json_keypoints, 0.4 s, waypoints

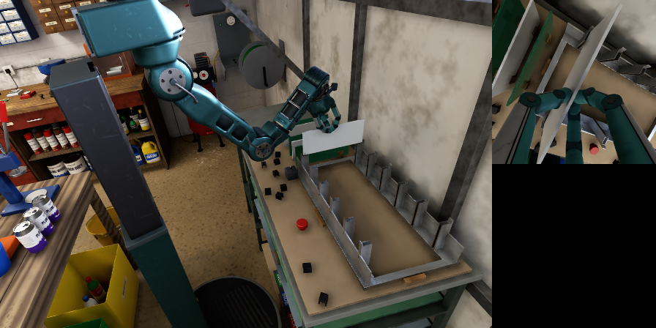R 596 -17 224, 31 -14 -94, -34 -94 3, 0, tips 0 -12 152, 5 3 149, -4 3 151. Base. Camera -77 -730 766, 33 75 -57, 86 -49 -14
{"arm": {"points": [558.3, -0.2, 336.5, 598.9, -7.3, 223.3, 592.2, -26.2, 223.9], "thumb": [0.0, -11.9, 151.6], "index": [4.9, 2.9, 148.9], "middle": [-4.5, 2.6, 151.2]}, "base": [0.0, 0.0, 0.000]}

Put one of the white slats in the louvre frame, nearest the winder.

{"arm": {"points": [557.7, -0.4, 243.7, 609.0, 21.9, 129.9, 581.4, -55.6, 132.0], "thumb": [0.0, 32.1, 112.0], "index": [-36.3, -20.5, 93.4], "middle": [37.8, -22.0, 89.0]}, "base": [-0.2, 0.0, 0.000]}
